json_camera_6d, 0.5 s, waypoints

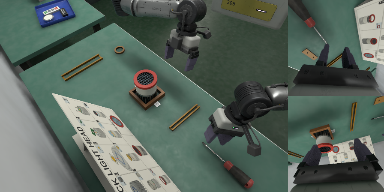R 128 -130 723, -13 80 59, 61 53 -58, 94. L 225 130 618, -31 70 65, -95 -19 -25, 38. Base. Camera 1537, -7 -57 -82
{"right": {"position": [0.128, -0.130, 0.723], "rotation": [0.778, -0.286, 0.560, 0.615, 0.531, -0.583], "gripper": 0.094}, "left": {"position": [0.225, 0.130, 0.618], "rotation": [0.052, 0.690, -0.722, -0.951, -0.187, -0.247], "gripper": 0.038}, "base": [0.000, 0.000, 0.000]}

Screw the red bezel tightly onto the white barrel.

{"done": true}
